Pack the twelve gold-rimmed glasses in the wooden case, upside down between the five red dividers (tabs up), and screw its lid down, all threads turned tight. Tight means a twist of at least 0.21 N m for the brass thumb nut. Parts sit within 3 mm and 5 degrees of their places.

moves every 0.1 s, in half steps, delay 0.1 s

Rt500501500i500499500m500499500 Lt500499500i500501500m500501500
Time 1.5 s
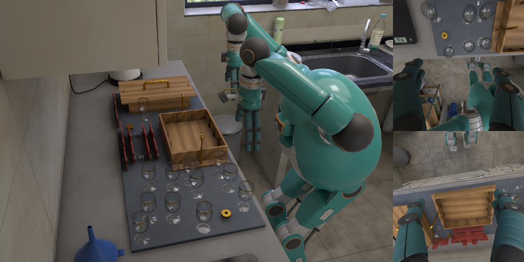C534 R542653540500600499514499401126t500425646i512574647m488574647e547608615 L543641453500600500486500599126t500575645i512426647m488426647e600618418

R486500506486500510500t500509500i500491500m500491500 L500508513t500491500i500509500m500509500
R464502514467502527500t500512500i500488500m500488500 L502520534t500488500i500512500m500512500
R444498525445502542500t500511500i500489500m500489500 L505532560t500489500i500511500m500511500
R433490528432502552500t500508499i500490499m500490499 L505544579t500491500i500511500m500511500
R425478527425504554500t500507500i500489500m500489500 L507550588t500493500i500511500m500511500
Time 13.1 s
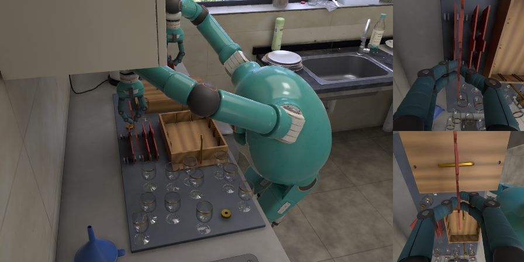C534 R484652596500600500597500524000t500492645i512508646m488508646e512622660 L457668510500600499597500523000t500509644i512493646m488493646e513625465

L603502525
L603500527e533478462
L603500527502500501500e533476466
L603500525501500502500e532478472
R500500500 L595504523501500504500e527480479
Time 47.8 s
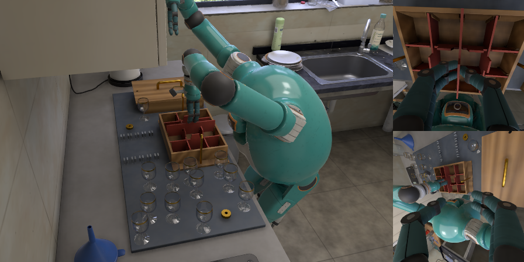C534 R486617593507587451487550586048t500467645i512532647m488532647e507627659 L506682530500600494477506597000t500509645i512493646m488493646e523613461

L500532500
L502518501e499500504
L500508500
L500502500
hold
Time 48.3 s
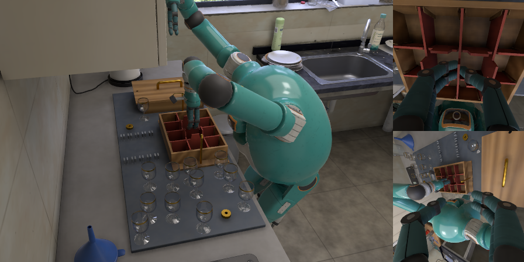C534 R487617593507587451487550586048t500467645i512532647m488532647e507627659 L506688530500600494477506597000t500509645i512492646m488493646e521615461

hold
Lt500494497i500505498m500504498
Lt500499500i500501500m500501500
Lt500502500i500498500m500498500
Lt500503500i500497500m500497500
hold
Lt500502500i500498500m500498500
Li500498500m500498500
Li500498500m500498500
L500488500t500501500
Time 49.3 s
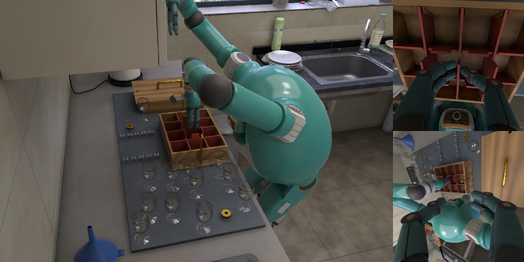C534 R486617593507587451487550586048t500467645i512532647m488532647e507627659 L506688530500600494477506597007t500512645i512489646m488489646e521615461

L500468500
L500444500
L500424500
L501416490
L504418468
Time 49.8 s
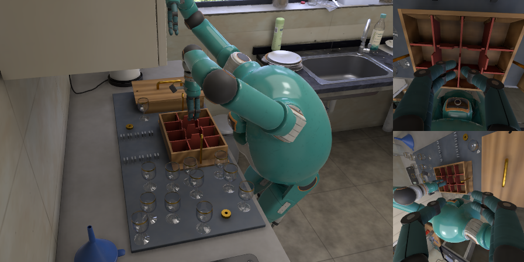C534 R486617593507587451487550586048t500467645i512532647m488532647e507627659 L506674530500600494477506597008t500513645i512488646m488488646e524611461

L505438441t500510500i500491500m500491500e542486450
L507470414502500499500t500518500i500482500m500482500e547502427
L508494398502500499500t500524500i500476500m500476500e552518413
L509500394i500481500
L509500396502500501500t500511500
